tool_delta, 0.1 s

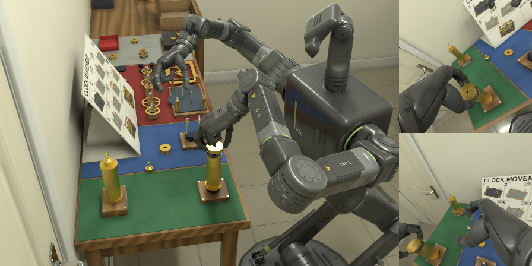R -82 706 1149, 16 64 -75, -98 0 -21, 62, tips 15 8 125, 24 85 126, 7 85 125, -10 40 66, -21 39 59. L 40 782 964, 1 100 0, 100 0 10, 42, tips 15 -17 124, 24 -74 125, 6 -73 125, -10 -42 56, -22 -41 51. Base. Camera 969, 0 61 79, 100 0 0

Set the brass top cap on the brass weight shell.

R500500500500500500501t500500500i500500500m500500500r500500499l500500500 L500499501501501500485t501479496i498511498m500510497r500501501l500500500 B500500500
